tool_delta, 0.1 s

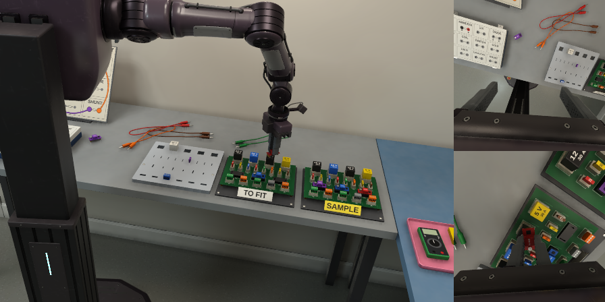R 203 749 1244, 0 100 0, 43 0 -90, 17. L -369 410 1285, 0 100 0, 100 0 0, 110. Base. Camera 824, 3 52 85, 100 -6 0

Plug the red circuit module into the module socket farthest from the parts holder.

R492534500500500533483 L500500500 B500500500
